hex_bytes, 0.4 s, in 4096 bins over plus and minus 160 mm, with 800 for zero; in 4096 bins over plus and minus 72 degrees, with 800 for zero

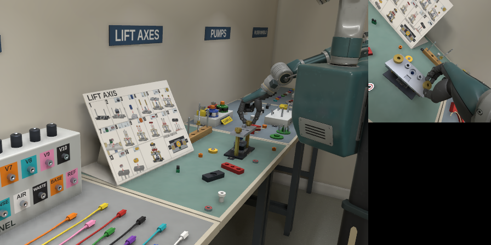R 283 382 1427, 1 100 -1, -95 1 32, 21, tips 15 30 124, 24 66 125, 6 65 125, -10 40 66, -21 40 59. Base. Camera 504, 1 27 96, 100 -5 0

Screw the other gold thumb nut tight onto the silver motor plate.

8048048147FA7FD928F728058A97D57FF7AE7F77FF7BA7E98018017CD8087FF7DF800800800
